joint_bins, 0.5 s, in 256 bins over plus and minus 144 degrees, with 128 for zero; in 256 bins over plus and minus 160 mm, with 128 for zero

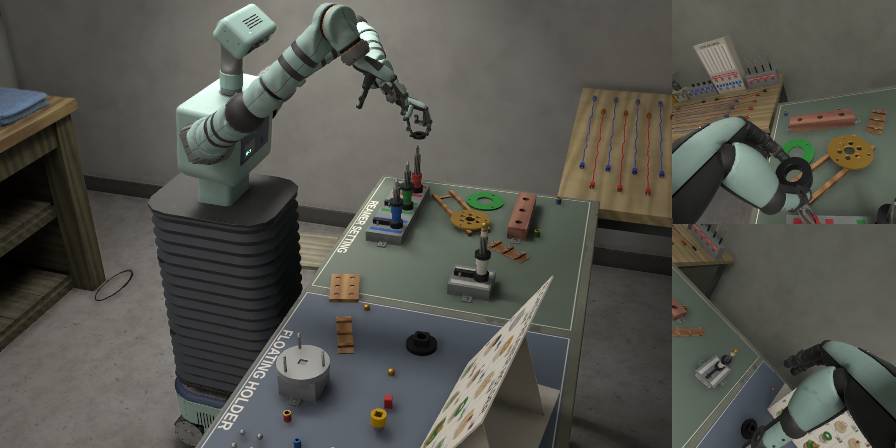R joints 120 63 -59 50 123 -122 56, 579 -331 1366, 0 0 -100, 100 0 0, 81, tips 13 -10 103, 18 89 104, 3 90 105. L joints 117 74 -99 119 83 -66 137, 542 151 1109, 23 -44 -87, -89 -45 0, 20, tips 14 -17 104, 12 -61 105, 5 -38 53. Torso joints 246. Base. Camera 1034 -1822 1952, -31 82 -49, 94 34 -3

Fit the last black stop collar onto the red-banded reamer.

128 128 128 128 128 128 128 255 128 128 128 128 128 128 128 128 128 127 128 128 129 127 128 129 14 127 128 128 128 128 128 128 128 128 128 128 128 128
